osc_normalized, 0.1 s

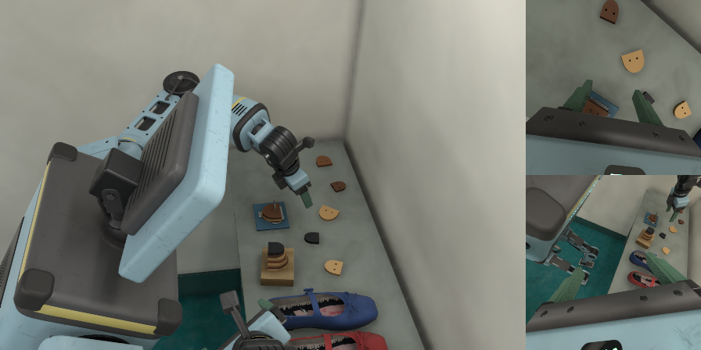R 309 -168 1060, -14 74 -66, 84 44 32, 110. L 535 338 860, 32 12 -94, 34 -94 0, 72. Base. Camera 281 -626 1800, 12 74 -66, 99 -16 0

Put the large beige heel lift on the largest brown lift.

[0.000, 0.000, 0.000, 0.000, 0.000, 0.000, -1.00, 0.147, -0.012, -0.012, -0.004, 0.004, 0.214, -0.31, 0.000, 0.000, 0.000]
